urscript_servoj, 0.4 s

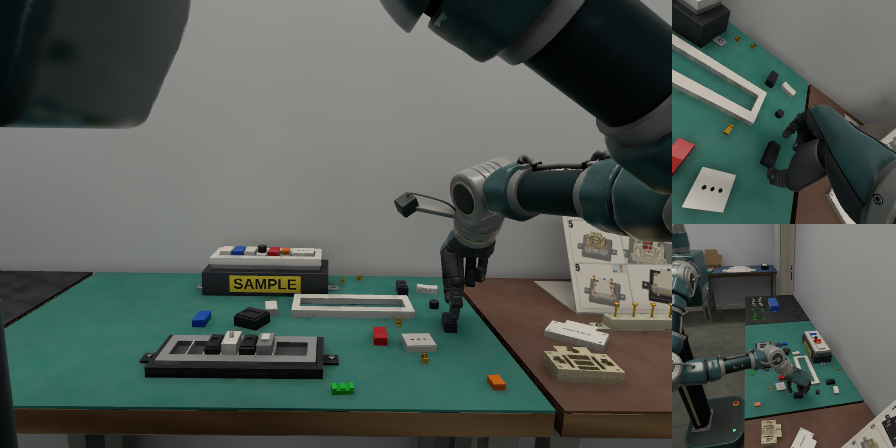R joints -3 60 -12 104 39 -51 32, 484 -374 43, 0 1 -100, 99 -11 0, 33, tips 15 14 124, 15 80 125, 6 43 74, -10 40 66, -22 39 60. Torso joints 777. Base. Camera -224 -176 309, 98 -1 -19, -1 -100 2
servoj([-0.0504, 1.0437, -0.2058, 1.8125, 0.6776, -0.8942, 0.5507])
rq_move(169)
set_thumb([0.015, 0.014, 0.124])
set_index([0.015, 0.080, 0.125])
set_middle([0.006, 0.043, 0.074])
set_ring([-0.010, 0.040, 0.066])
set_little([-0.022, 0.039, 0.060])
set_torso([0.777])
set_base([0.000, 0.000, 0.0000])

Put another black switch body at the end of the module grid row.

servoj([-0.0461, 1.0308, -0.2145, 1.8008, 0.6647, -0.8882, 0.5481])
rq_move(167)
set_little([-0.021, 0.039, 0.060])
